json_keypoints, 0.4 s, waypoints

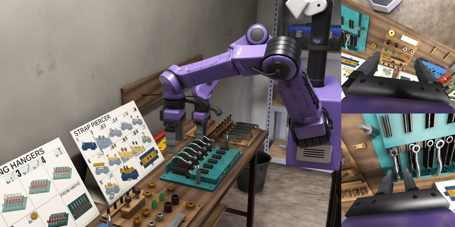R 493 -238 78, 0 0 -100, 20 98 0, 30. L 479 284 261, 0 0 -100, 0 100 0, 94. Base. Camera 177 1411 759, 26 -91 -32, -96 -26 -2
{"right": {"points": [492.5, -237.9, 198.3, 487.6, -262.3, 78.3, 497.7, -213.5, 78.3]}, "left": {"points": [479.2, 284.4, 381.2, 479.2, 341.4, 261.2, 479.2, 227.4, 261.2]}, "base": [0.0, 0.0, 0.000]}

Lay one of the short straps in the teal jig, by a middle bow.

{"right": {"points": [481.1, -251.8, 227.9, 476.8, -274.7, 107.9, 486.0, -229.8, 107.8]}, "base": [-0.1, 0.0, 0.000]}
